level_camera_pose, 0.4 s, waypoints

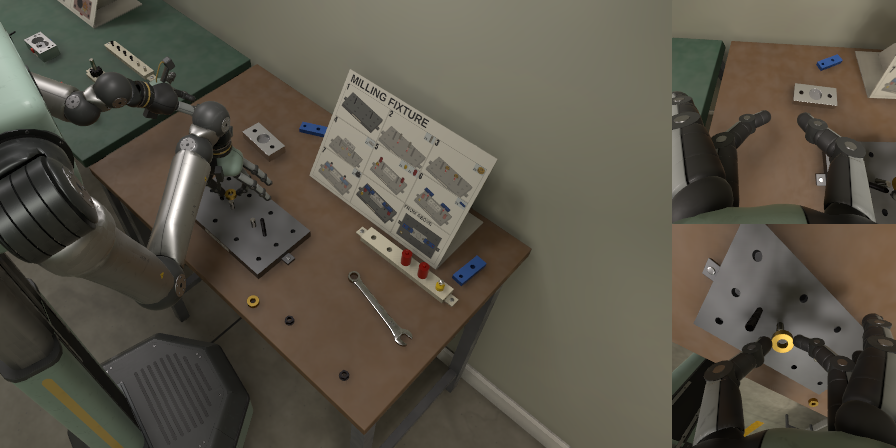R -253 1071 885, 2 100 2, 100 -2 0, 24, tips 0 -23 145, 23 89 139, 0 18 147, -23 89 139. L -352 984 1096, 55 64 54, 69 1 -72, 30, tips 0 25 145, 23 -100 131, 0 -23 147, -23 -100 131. Base. Camera 1158, 0 81 59, 100 0 0
R437768471502600502600498500024t500500500i500500500m500500500r500500500 L412746524555564554569501428030t500500500i500500500m500500500r500500500 B500500500

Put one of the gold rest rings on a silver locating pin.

R437771471501600500600499501009t500504499i500501499m500494498r500501499 Li500497497m500500499r500497497
